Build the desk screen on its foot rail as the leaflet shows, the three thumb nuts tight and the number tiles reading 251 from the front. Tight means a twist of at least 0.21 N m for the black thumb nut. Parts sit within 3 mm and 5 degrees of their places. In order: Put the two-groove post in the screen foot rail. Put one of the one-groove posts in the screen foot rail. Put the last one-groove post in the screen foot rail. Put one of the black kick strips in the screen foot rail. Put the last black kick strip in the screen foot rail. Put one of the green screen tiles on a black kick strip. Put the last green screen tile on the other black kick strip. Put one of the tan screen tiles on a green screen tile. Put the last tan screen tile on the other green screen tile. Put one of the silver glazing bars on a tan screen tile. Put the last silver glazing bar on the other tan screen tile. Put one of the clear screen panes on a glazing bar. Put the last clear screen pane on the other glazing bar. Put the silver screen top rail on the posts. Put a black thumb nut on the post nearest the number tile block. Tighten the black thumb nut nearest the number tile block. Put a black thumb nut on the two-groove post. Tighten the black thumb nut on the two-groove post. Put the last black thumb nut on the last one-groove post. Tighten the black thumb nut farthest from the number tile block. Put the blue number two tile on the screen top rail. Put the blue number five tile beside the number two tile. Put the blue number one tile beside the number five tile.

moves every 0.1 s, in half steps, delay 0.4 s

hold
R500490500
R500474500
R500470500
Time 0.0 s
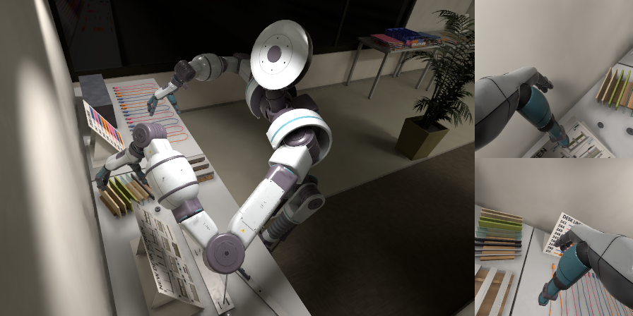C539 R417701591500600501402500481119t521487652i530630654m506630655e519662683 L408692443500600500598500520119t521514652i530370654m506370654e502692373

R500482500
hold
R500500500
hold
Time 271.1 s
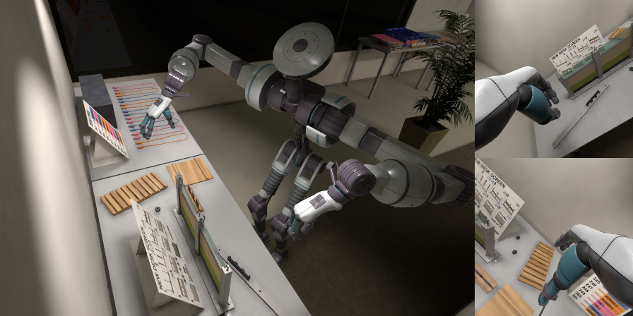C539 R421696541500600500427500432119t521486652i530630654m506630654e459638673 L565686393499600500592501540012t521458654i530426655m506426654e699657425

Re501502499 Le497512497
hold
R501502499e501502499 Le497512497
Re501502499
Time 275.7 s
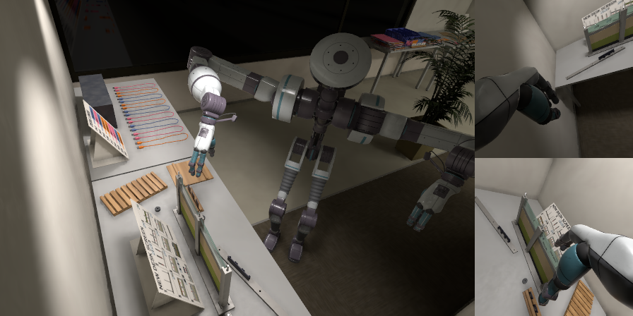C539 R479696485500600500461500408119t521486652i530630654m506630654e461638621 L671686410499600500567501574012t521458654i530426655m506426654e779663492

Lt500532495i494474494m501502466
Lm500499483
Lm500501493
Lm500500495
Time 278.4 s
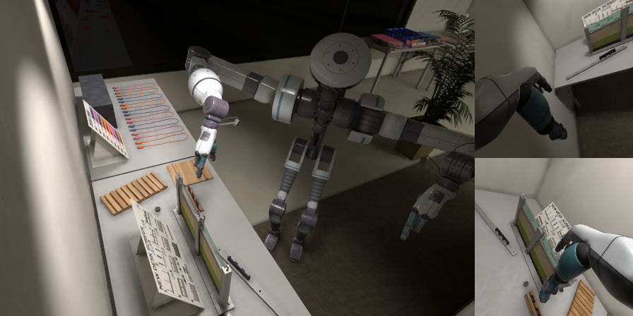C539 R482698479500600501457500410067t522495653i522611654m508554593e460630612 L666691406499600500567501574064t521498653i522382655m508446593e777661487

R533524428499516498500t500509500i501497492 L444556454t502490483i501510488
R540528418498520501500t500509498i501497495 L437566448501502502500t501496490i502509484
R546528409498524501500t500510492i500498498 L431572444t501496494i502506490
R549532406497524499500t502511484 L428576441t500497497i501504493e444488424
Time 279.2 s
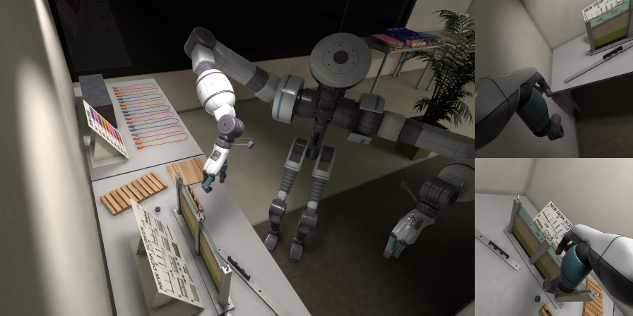C539 R494706455499600500438500422037t522516648i525591635m508554593e469601567 L647711391499600501568500573029t524476635i524407638m508446593e763657465

R505604485t501499497i500501500m500500501e459612454 L424576443t500496499i501506495m500500497
R497608499t501499494i499505501e465598469 L424574443t500501500i500499498m500500501
R497610503i500502501e480576467 L424572443498502501500t500498499i500499500m500500501
R497610503e491564463 L428574441t500503500i500498500m500500502
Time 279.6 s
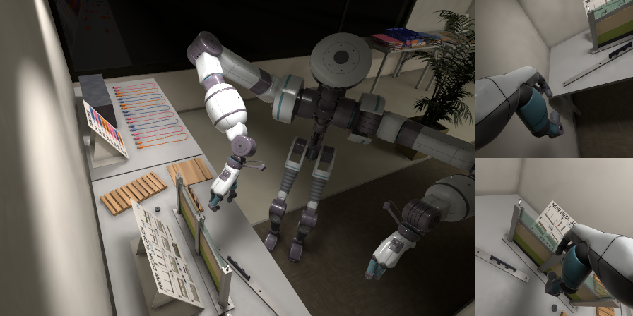C539 R503717438499600500428500431022t523527640i526585633m508554592e471608543 L633726379499600501569500572026t524473633i525409637m509446592e749657450

R499612503e495564461 L429576439
R498610501e495566463 L427578440
R499612503e497570462 L425576440496502502500
R496610502 L423574441
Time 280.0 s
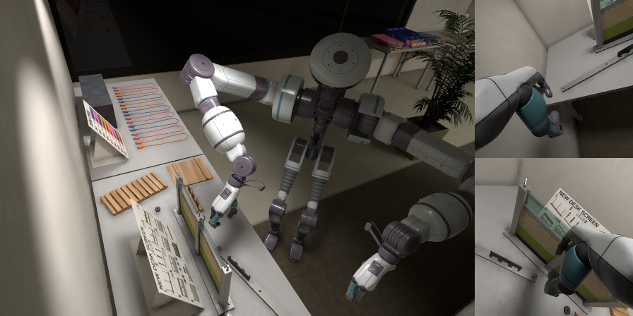C539 R503739437500600500427500432026t524526634i525590635m508554593e466624535 L618741368499600501571500571025t524472633i525409636m509446592e732661437

R499594503 L426574442498502501500
R499564503 L428578441e398546469
R500532500 L440566449e413540478
R498514501 L463546468496500502500e443528487
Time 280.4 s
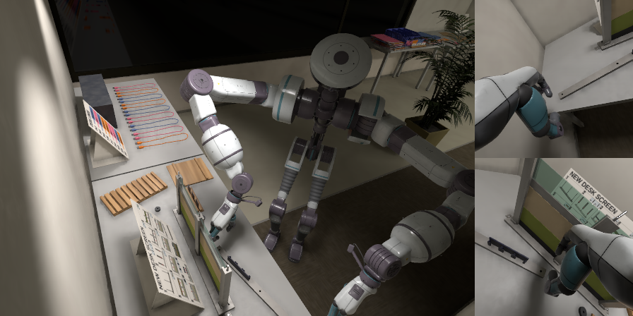C539 R503761437500600500427500431026t524526633i525590635m508554593e466638527 L603756355499600500571500570027t524475633i525410635m509446593e714668428

R501506502 L483524485
L498510494
L500506500
hold
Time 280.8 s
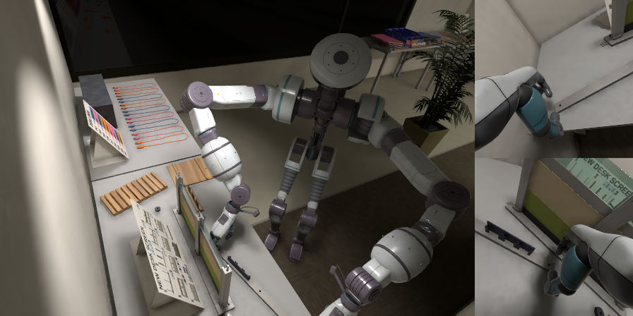C539 R503773437500600499427499431026t524526633i525590635m508554593e467643523 L590771345499600501572500570027t524475633i525410635m509446593e696676423

hold
hold
hold
hold
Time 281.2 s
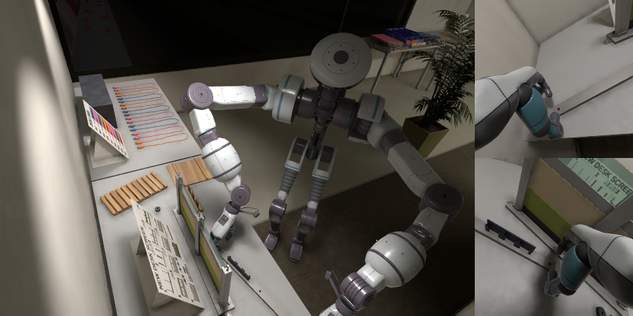C539 R503773437500600499427499431026t524526633i525590635m508554593e467644523 L589773344499600500572501570027t524475633i525410635m509446593e695677423

hold
hold
L500498500
hold
hold
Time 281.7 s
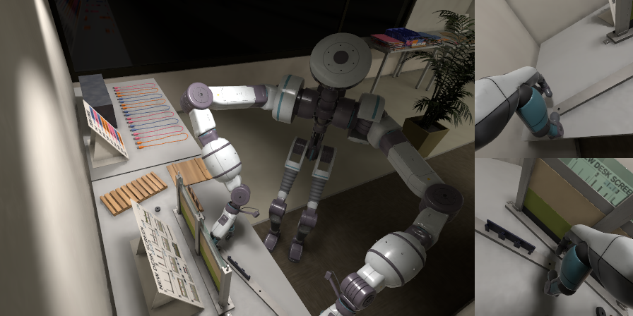C539 R503773437500600499427499431026t524526633i525590635m508554593e467644523 L589773344499600499572501570027t524475633i525410635m509446593e695677423

hold
R495524493 L499530498500502500500
R491546489503500501500 L496556495
R492556490 L496568495
R496546495500500500500 L496550495500500500500
R498532501e498528496 L500532500e487512499
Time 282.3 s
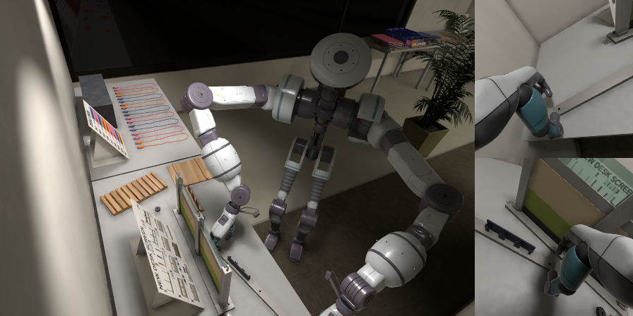C539 R503773437500600499427499431026t524526633i525590635m508554593e467644523 L589773344499600499572501570027t524475633i525410635m509446593e695678423

R500522504 L502520504
hold
R499516503 L499508498
Ri499499500
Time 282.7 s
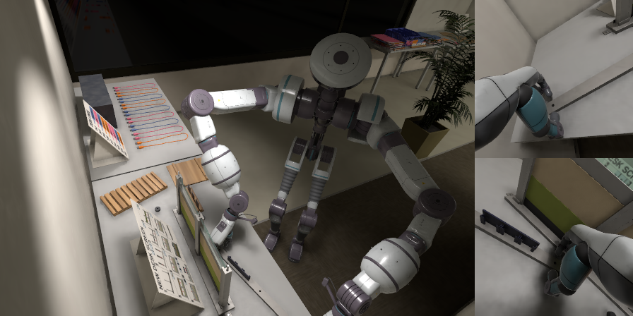C539 R501783435499600500427499431026t524526633i525590635m508554593e468650519 L588784343499600500573501569027t524475633i525410635m509446593e691684423

hold
Li499498501
R499512503 Lt500500501i499498502
R499506503i499499501
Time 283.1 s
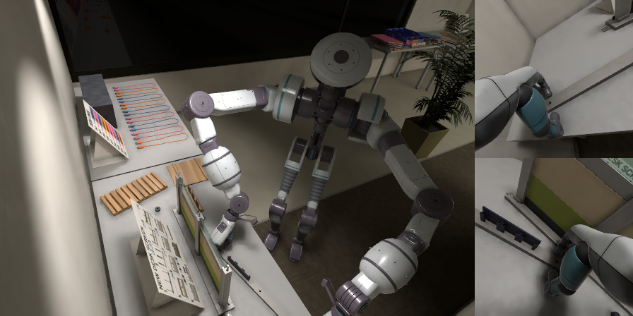C539 R502783435498600498427497431026t524526633i525591635m508554593e468651519 L588785343498600499572501569026t524475633i525411634m509446593e691684423

R499504503 Li499497502
Ri500499501
hold
Lt500499500
Li499497502
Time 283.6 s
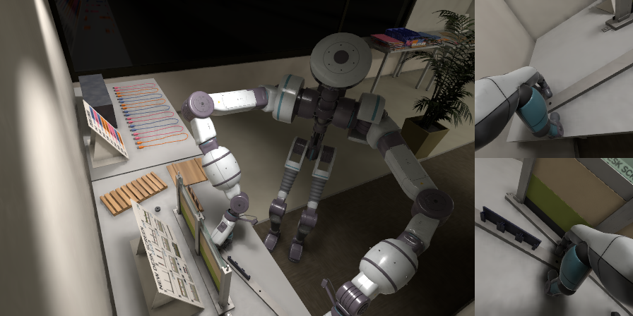C539 R502783435498600498427498431026t524526633i525590635m508554593e468651519 L588785343498600499572502569026t524475633i525411635m509446593e691684423

Rt500502500i500498500 Lt501498500i500500501
Rt500505500i500495500 Lt500495500i500504501
Ri501495500 Lt500495500i501505500
Rt500504500i501495500 Li501505500
Ri500498500 Lt500498500i501505501
Rt500502500i500501500 Lt500498500i500504501
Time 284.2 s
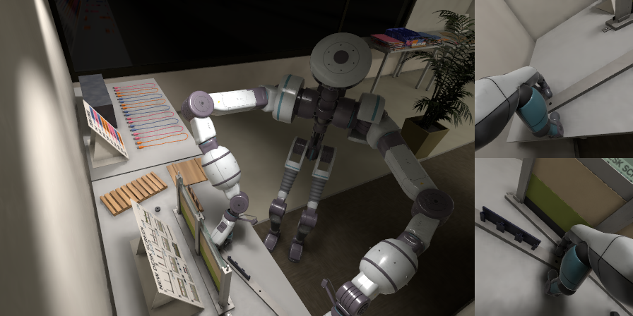C539 R502783435499600499427498431023t524528633i525588635m508554593e468651519 L588785343498600499572502569024t524472634i525411635m509446593e691684423

Rt500502500 Lt500498500i500504501
Rt500503500 Lt500497500i500499500
Rt500504500 Lt500499500
Lt500499499i500502499
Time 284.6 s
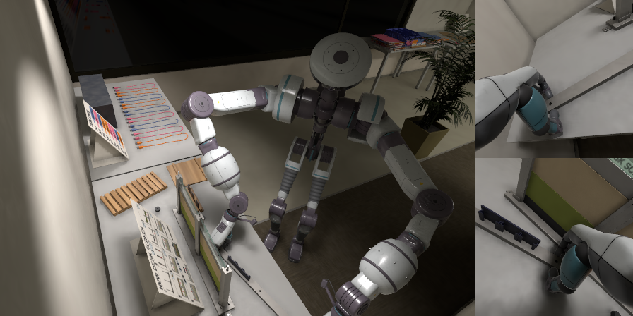C539 R501784436499600500427499431017t524532633i525584635m508554593e468651519 L588785343498600499572502569016t524468634i526418635m509446593e691684423

Rt500503500 Lt500498499i500506499m500500496
Rt500498500i500499500 Lt500496498i501508498
Rt500500499i500496499m500500498 Lm500500496
Rt501503498i501494498m500499496 Lt500494498i501506498m500500496
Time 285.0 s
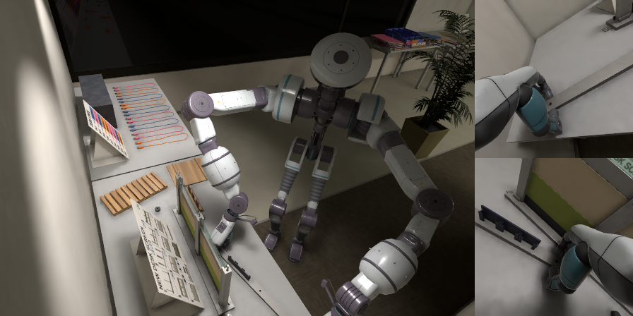C539 R502784436499600500427499431014t524536634i526585635m508554593e468651519 L588785343498600500572501569014t524466633i526418635m509446593e691684423

Rt501505498i501494498 Lm500500496
Rt501506498i501494498m500500496 Lm500500496
Rt500504499i500497499m500500496 Lm500500496
Rt500501500i500499500m500500496
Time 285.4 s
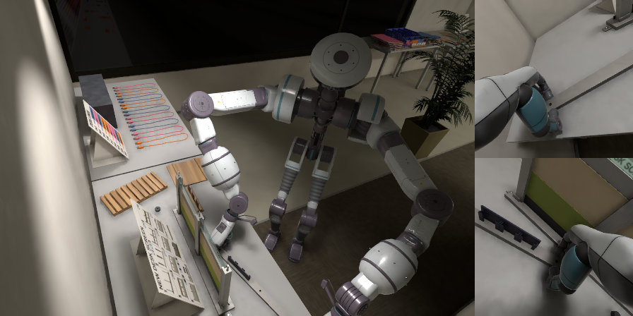C539 R501784436499600500427499431013t524535633i526583635m508554591e468651519 L588785343499600500572501569013t524466633i526420634m509446587e691684423

Rm500500496 Lm500500496
Rm500500496
Rt500503499i500497499m500501497
Lm500499499
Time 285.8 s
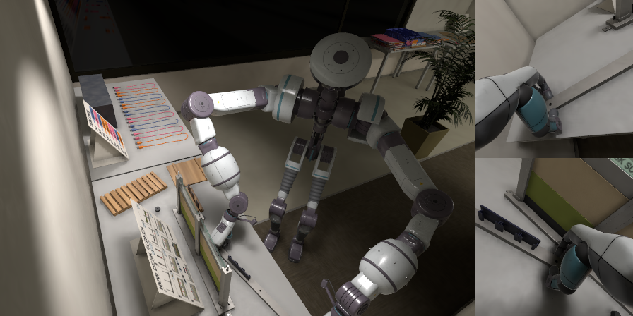C539 R502784436499600500427499431012t524536633i526582635m508554586e468651519 L588785343499600500572501569012t524465633i526420634m509446582e691684423

hold
R500500500
hold
hold
R500494500 L501498502
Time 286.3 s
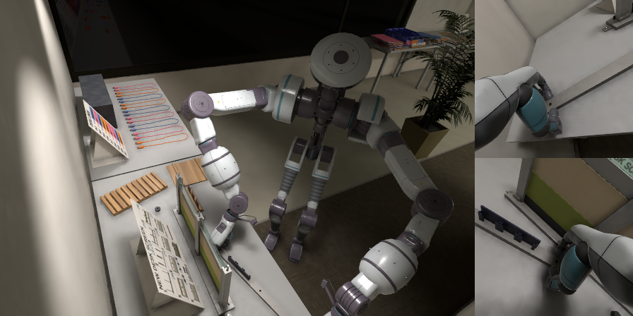C539 R502784436499600500427499431012t524536633i526582635m508555582e468651519 L588785343499600500572501569013t524465633i526420634m509445579e691684423

R502488499 L503492501
R508480503 L508484503
R514472507 L514472507
R510446509 L508446510
R501422508e490450532 L499422507e521456498
R492406508500502500500e487442542 L489404505500502500500e514448496
R489406511t500503499i500496499m500501499e490442543 L485404506e509452496
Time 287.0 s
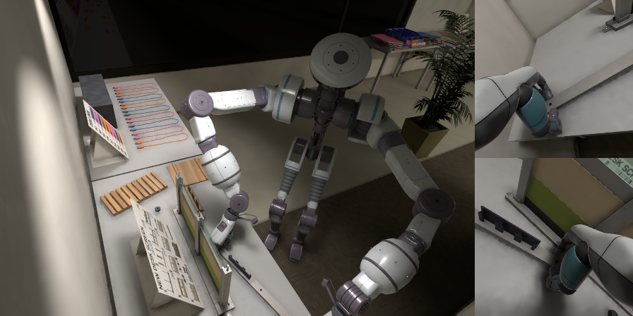C539 R503781436499600500427499431012t524536633i526582635m508555582e468648520 L590783344499600500572501569013t524465633i526420635m509445579e693683423

R489406509t501504499i501496499m500501498e493440544 L483406507502502499500e507456497
R490408508t501505498i501495498e493444546 L485408506502502499500e508458499
R490408508502502499500t501506498m500500498 L487408505e509458501
R489406509i501494498 L485406506500502500500e501456497
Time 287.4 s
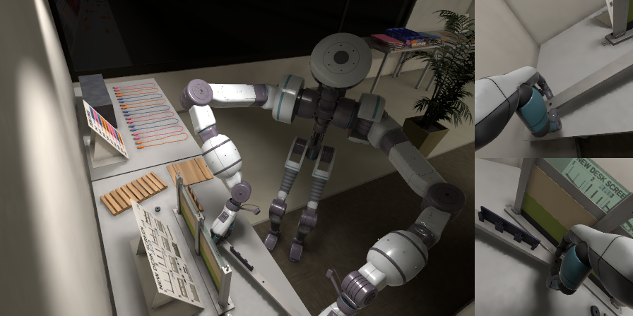C539 R502764438499600499427499432012t524536633i526582635m508555582e466638528 L588766345499600499573502569013t524465633i526420635m509445579e697674423

R489406511500502500500 L483408507e499458498
R489406511t500506498 L483408507502504499500e500460500
R488408512500502500500i501494498 L482408508e498460501
R485412515 L475410508500504500500e491460499
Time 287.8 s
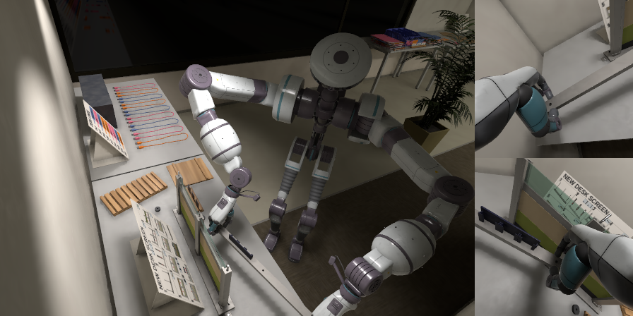C539 R500746440500600500426500433012t524536633i526582635m508556579e464627537 L585748346499600499573501568013t524465633i526420635m509445579e699665423

R470424528503504501500 L455424517499504498500e474466496
R457442542503506501500 L433442526499506498500e458474492
R441462555502510499500 L414460532500508500500e441482488
R434470560500510500500 L402466535500510500500e433482489
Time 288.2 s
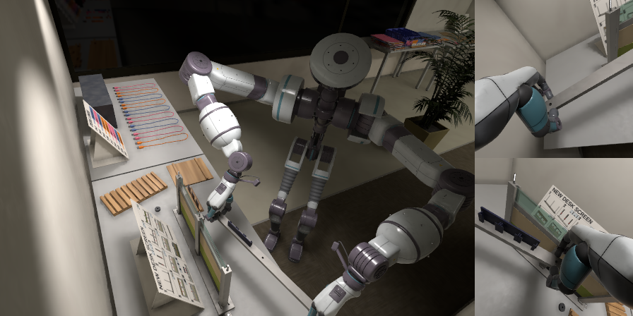C539 R498727443500600499425499434012t524536633i526582635m508555579e464619548 L581729347498600500575501566013t524465633i526420635m509445579e698657423

R433474563500510500500 L401472537500510500500e426484490
R436476564500510500500 L401474539500510500500e427492492
R438474563500510500500 L403474538500510500500e426492494
R436476564501510502500 L401476539500510500500e420488496
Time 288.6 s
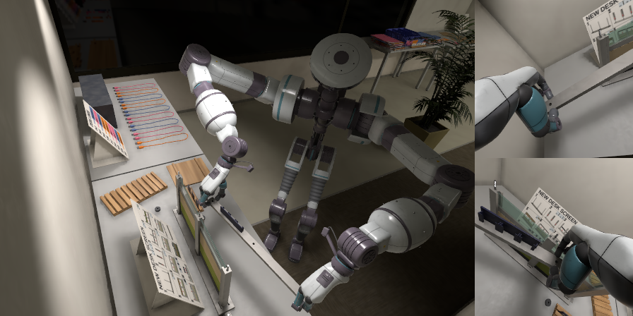C539 R487718453500600500421499438012t524536633i526582635m508555579e460618565 L566720353499600500578501562013t524465633i526420635m509445579e688653421

R435474562501510502500 L399472538500510500500e418486500
R433476563503510501500 L398474541500510500500e416488502
R436476564503510501500 L400476542500512500500e417494504
R436476564501510502500 L400476542498510501500e416494507
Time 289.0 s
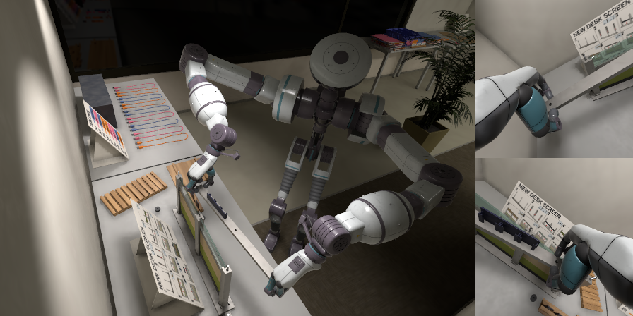C539 R475713465500600499417499444012t524536633i526582635m508555579e457626586 L546715360499600500582501557013t524465633i526420635m509445579e673650420

R436476564500510500500 L398474541498510501500e414494512
R437480561500510500500 L402478541498510501500e415496514
R452490546501508502500 L426486531e436500512
R472502527503506501500 L458498518500504500500e464504508
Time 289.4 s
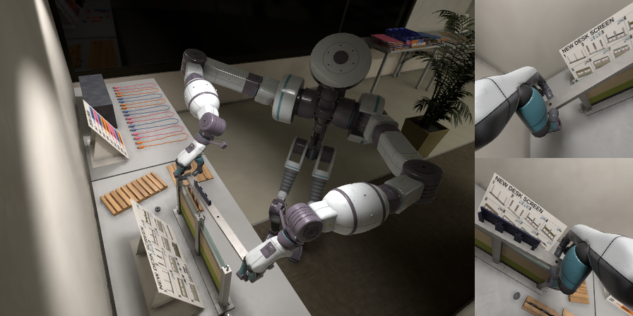C539 R462708478500600500414499449012t524536633i526582635m508555579e456640604 L526710368499600500586500551013t524465633i526420635m509445579e656649421

R491504510 L485504506e486504504
R500502500 L499506498e496502502
hold
R498500501
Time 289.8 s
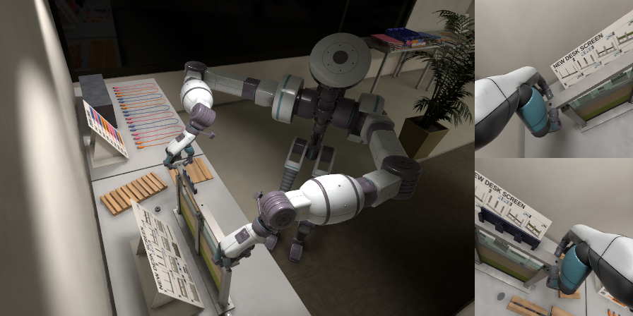C539 R452706488500600499411500454012t524536633i526582635m508555579e457657615 L510707375500600500588500547013t524465633i526420635m509445579e642649423

L499500503
hold
hold
hold
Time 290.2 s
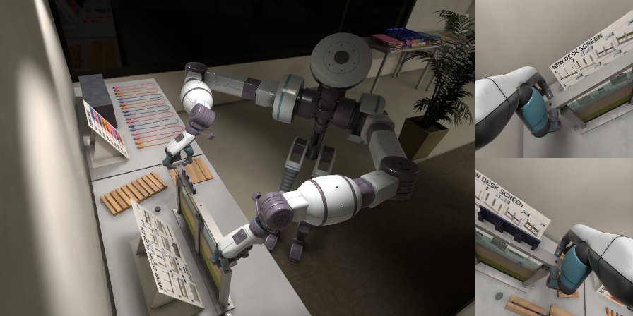C539 R452706487500600500411500454012t524536633i526582635m508555579e457656615 L510708375499600500589501546013t524465633i526420635m509445579e641649423

hold
hold
R500516500499500503500 L497514499499502503500
R497530499497500503500 L492528497498502505500
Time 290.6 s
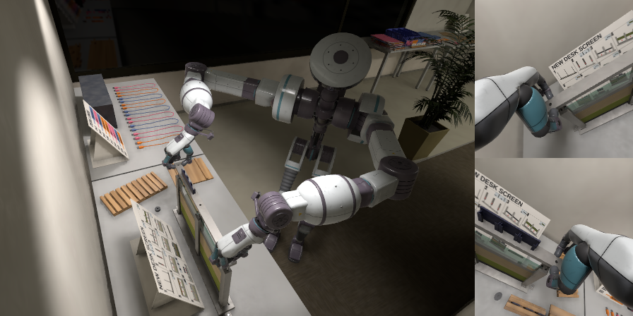C539 R451707488500600500411500454012t524536633i526582635m508555579e457657615 L510708375499600500589501546013t524465633i526420635m509445579e641649423

R500532500 L494532496
R499520498 L497520497
R500512500 L500512500
R501510502 L501510502
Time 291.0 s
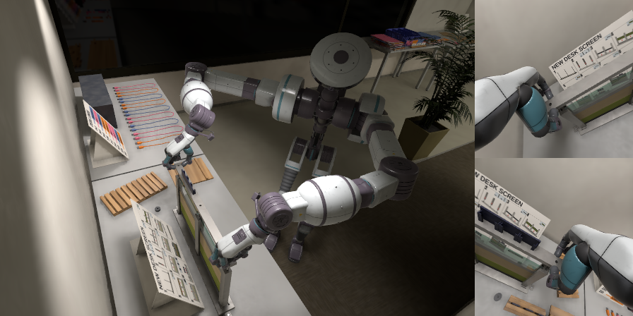C539 R451710488498600499411498454012t524536633i526582635m508555579e457657615 L509711375498600499589502546013t524465633i526420635m509445579e641651423

R501510502 L501510502
R501510502 L501510502
R500508500
hold
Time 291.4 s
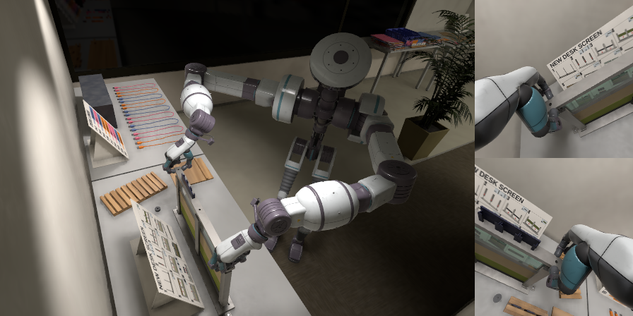C539 R451713487498600499411498454012t524536633i526582635m508555579e457658615 L509715374497600499589503546013t524465633i526420635m509445579e641653423

hold
L500498500
hold
R500502500 L500504500
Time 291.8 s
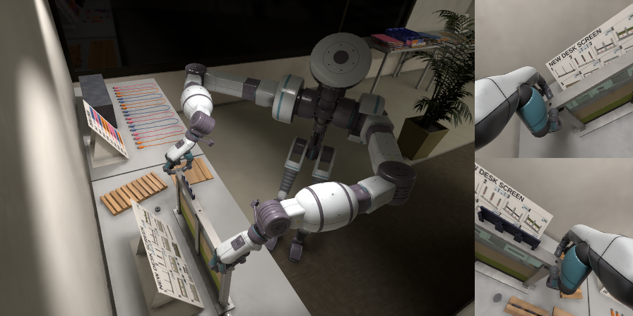C539 R451715487498600499411498454012t524536633i526582635m508555579e457659616 L509716374497600499589503546013t524465633i526420635m509445579e641654422

R500510500 L500512500
R500518500 L500518500
R500520500 L500520500e500506500
R500518500 L500518500e500504500
R500514500t502506498i501493497 L500516500e496502500
R501510502 L500510500
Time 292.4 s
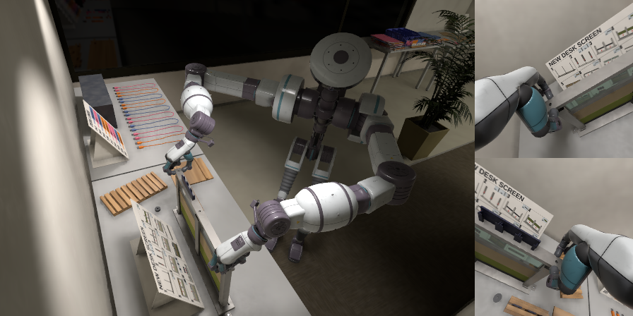C539 R451716487498600499411498454012t524536633i526582635m508555579e457659615 L509718374497600499589503546013t524465633i526420635m509445579e641655422

hold
hold
R500500500
hold
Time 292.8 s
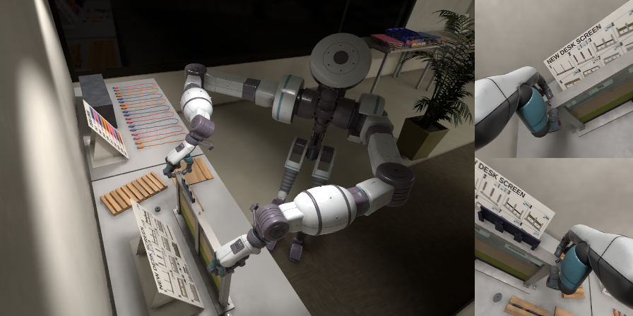C539 R451720487498600499411498454012t525536633i526582635m508555579e457659615 L508721374497600499589503546013t524465633i526420635m509445579e641656423

Rt501505498i501495498 Lt501496499i501505499
Rt500502500i500498500 Lt500499500i500502500
Rt500499500i500501500 Lt500501500i500499500
L501502502
R500502500t500499500 Lt500501499i500499499
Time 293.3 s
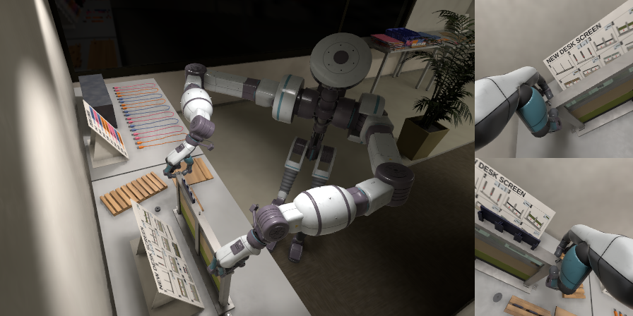C539 R451720487498600499411498454012t525536633i526581635m508555579e457659615 L508721374497600499589503546013t524465633i526420635m509445579e641656423

Rt500499500i500501500 Lt500501500
Rt500497500i499503500 Lt500504501i500497500
Rt500492500i499507500m500499504 Lt500508502i499493500m500501504
Rt500492500i499507500m500499508 Lt500507500i499491500m500501508
Rm500498509 Li499495500m500502509
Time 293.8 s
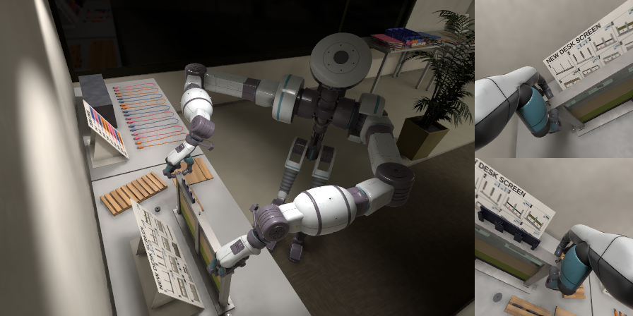C539 R451720487498600499411498454014t525535633i526583635m508555579e457659615 L509722374497600499589503546015t524467633i526418635m509445579e641656422

Ri500501500m500500508 Lt500501499m500500508
Rm500500506 Lm500499506
Rm500501504
Lm500500502
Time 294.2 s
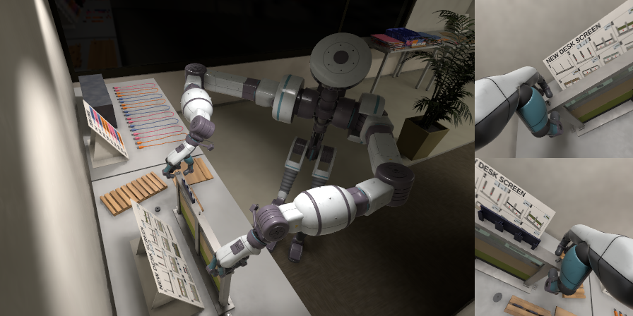C539 R451720487498600499411498454025t525527633i525590635m508554585e457659615 L509722374497600499589503546026t524474634i525410635m509446585e641656422

hold
hold
R496456500t500501500i500499500 L507456501
R489420500500496500500t500503499i501497499m500500499 L521416504500498500500
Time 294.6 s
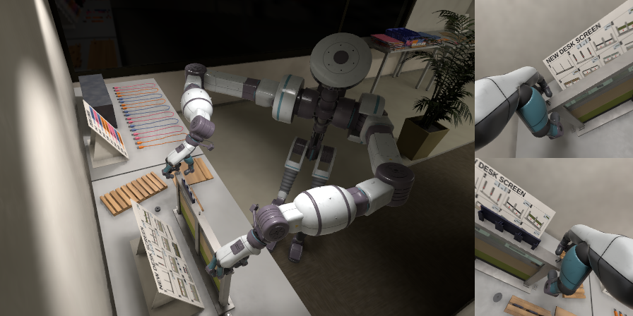C539 R451720487498600499411498454026t525526633i525591635m508554593e457659615 L509722374497600499589503546027t524475633i525410635m509446593e641656422

R467424505500482500500t500501500i500499500m500500501 L556408509500496500500e560442492
R446468510500470500500t500503499i500497499m500500499 L589446521499494498500e591450490
R428516510500464500500t499500500i500500501m500500501 L610472523502494499500e617466490
R425546508500464500500 L612482525502494499500e621474495
R440578506503470501500 L616488523502492499500e619480500
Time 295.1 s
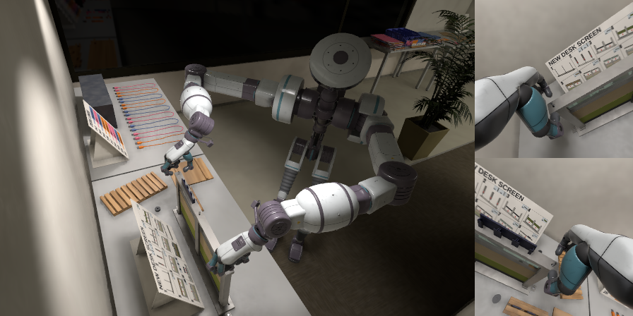C539 R449710487498600499412498453024t525527633i525589635m508554592e457662617 L511711375497600499589503546027t524475633i525410635m509446593e647649422

R454598504501478502500e516556517 L617490525502492499500e617482505
R467606503500482500500 L619484526504494498500e616482512
R469610504498484501500 L619488526503494497500e613488516
R468608502498484501500 L617486525503492497500e613490522
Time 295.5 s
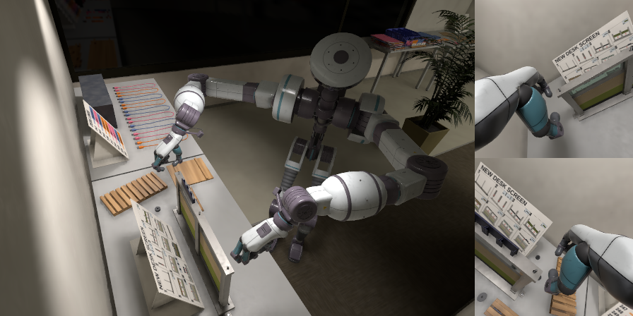C539 R436714489499600499426498432023t524528633i525588635m508554593e460679623 L532705380497600498586504550027t524475633i525410635m509446593e671643421

R468612502498484501500 L615488526504492498500e611492527
R470612502500486500500 L615488526504492498500
R477612501500486500500 L617488525501494497500
R480608500498488501500 L617486525501494497500e608504541
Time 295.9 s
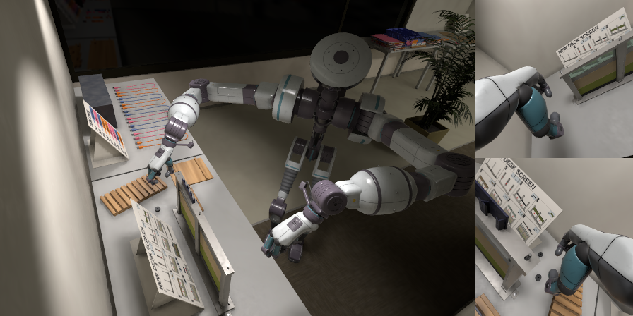C539 R429735489499600499436499423023t524528633i525588636m508554593e462685625 L556702385497600498584504555027t524475633i525410635m509446593e694640424

R485606500498492501500 L617486525502494499500e604502547
R491582499498494501500e506544489 L616486527504492498500e605504554
R496554500 L617488527504492498500e602514557
R497522499 L617486525503492497500e600512562
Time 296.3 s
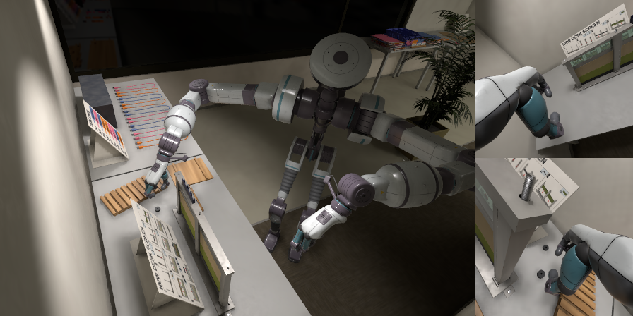C539 R423757490499600500444499417023t524528633i525588636m508554593e461684623 L579700390497600498581503559027t524475633i525410635m509446593e716640431

R502512499 L619488524501494497500e598518567
R502504499 L617488525502494499500e596524573
L617484525502492499500e591526577
L617488527504492498500e586528581
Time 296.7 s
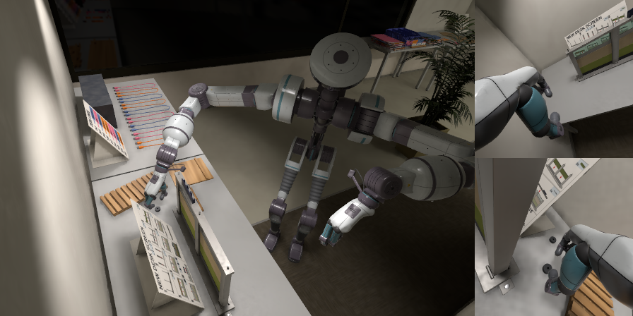C539 R420771490499600499447498415023t524528633i525588636m508554593e462692621 L602696395497600499577503563027t524475633i525410635m509446593e737642443

L615486526503492497500
L615486526501494497500
L617486525501494497500
L619486524502492499500
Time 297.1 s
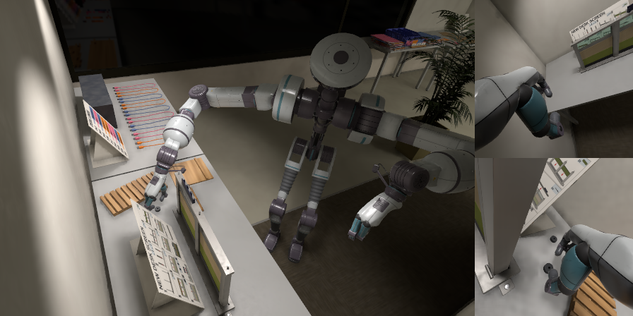C539 R421772490499600498447498415023t524528633i525588636m508554593e463692621 L625694400497600499574503567027t524475633i525410635m509446593e756648458

L617486525504492498500
L617486525504492498500
L608488524502494499500
L570492516502496499500
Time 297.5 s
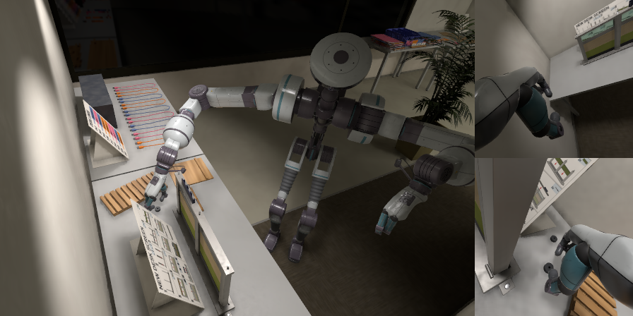C539 R420772490499600498447498415023t524528633i525588636m508554593e463692621 L648691406498600499571502570027t524475633i525410635m509446593e771656477

L528498505501498497500
hold
R497504499502500499500 L497502497
hold
